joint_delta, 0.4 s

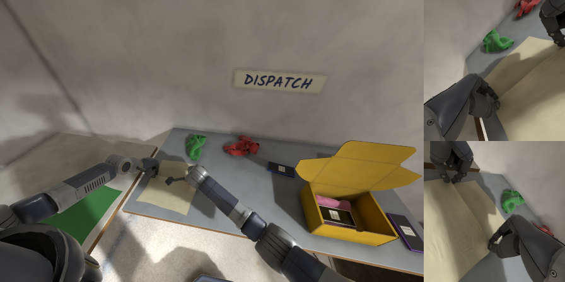R joints -26 41 -37 59 0 -64 40, 509 174 33, 0 0 -100, 93 37 0, 0, tips 15 37 125, 17 50 125, 7 45 63, -10 43 56, -22 42 51. L joints 76 69 -107 80 70 -34 1, 519 382 33, 0 0 -100, -98 18 0, 0, tips 15 -40 123, 16 -55 124, 6 -45 63, -10 -43 56, -22 -42 51. Torso joints 617. Base. Head 10 42. Camera 116 17 684, 73 13 -67, 17 -98 0

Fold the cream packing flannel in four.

R501511505525507466490500t501514496i502487495m500500500r500500500l501499500 L506519515526505477512500t501494498i500506498m500500501r500500500l501500501
